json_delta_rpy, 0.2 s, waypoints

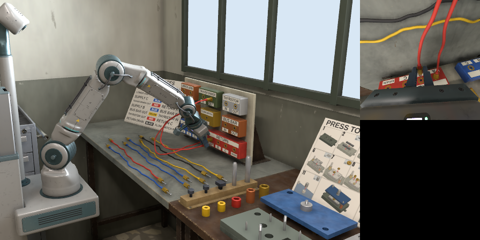R 670 -114 74, 52 15 -84, 0 98 17, 15. Base. Camera -266 -1459 611, 50 83 -25, 86 -51 0

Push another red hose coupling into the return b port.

{"arm": {"position": {"x": 17.9, "y": -1.4, "z": 1.9}, "rotation": {"roll": 0.0, "pitch": 0.1, "yaw": 0.0}, "grip": 0.00}, "base": {"forward": 0.1, "left": 0.0, "turn_left": 0.0}}
